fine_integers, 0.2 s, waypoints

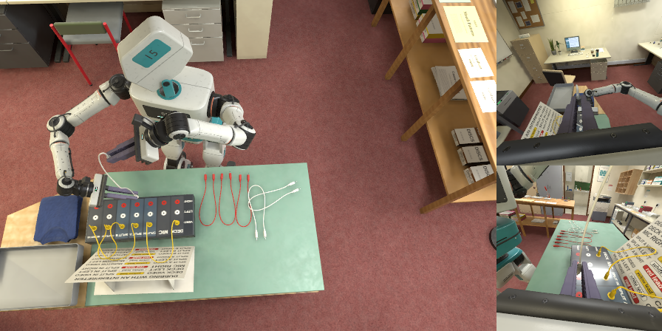R 489 -65 163, -18 87 -46, 98 19 -3, 11. L 474 -14 572, 33 -80 -50, -92 -38 0, 11. Base. Camera 779 458 1507, -37 -6 -93, -21 98 2
48907,-6526,16283,-13888,-16436,-8068,1090,47367,-1374,57159,19366,-12925,11109,1058,0,0,0

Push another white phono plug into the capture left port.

50600,-7770,17188,-14537,-16108,-8512,0,48885,-2022,54453,19903,-12252,11447,6,-14,-1,0
